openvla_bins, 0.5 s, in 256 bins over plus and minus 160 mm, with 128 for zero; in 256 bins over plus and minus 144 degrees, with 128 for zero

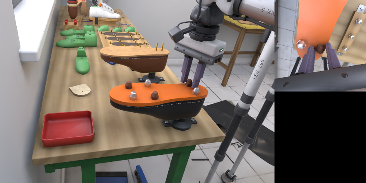R 143 -30 578, -10 84 53, -68 -45 58, 25. Camera 395, 10 -84 -53

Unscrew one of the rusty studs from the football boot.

128 128 128 123 173 156 58
